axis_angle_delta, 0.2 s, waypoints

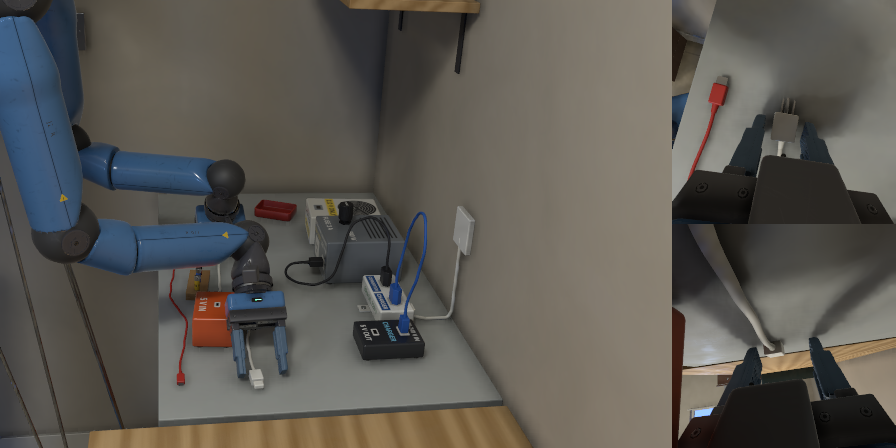R 428 -240 20, 5 -74 -67, 100 7 0, 57. L 381 212 20, -4 47 -88, 100 9 0, 43. Base. Camera 274 -1398 782, 20 90 -39, 98 -19 7

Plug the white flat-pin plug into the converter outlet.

right position: 0.0 0.0 -0.3; rotation: 0.27 -0.12 0.96 0.6
left position: 0.0 0.0 -0.4; rotation: -0.26 -0.31 -0.91 0.6
base: 0.0 0.0 0.0
